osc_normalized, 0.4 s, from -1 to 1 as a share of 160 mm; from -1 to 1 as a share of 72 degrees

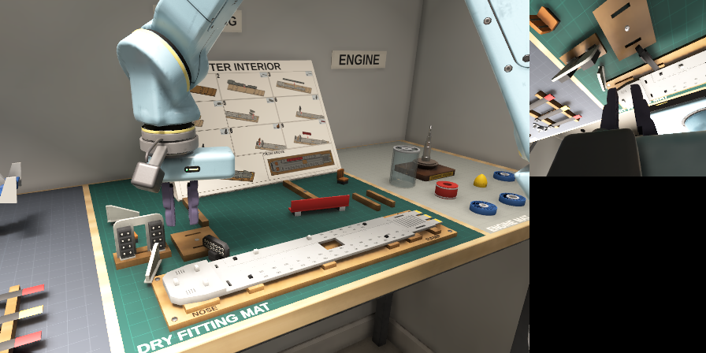R 460 196 82, 1 0 -100, -27 -96 0, 17. Camera 15 300 287, 84 -44 -32, -47 -88 1

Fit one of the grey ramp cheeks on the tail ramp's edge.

[0.047, 0.198, -0.127, -0.005, 0.003, -0.123, 0.52]
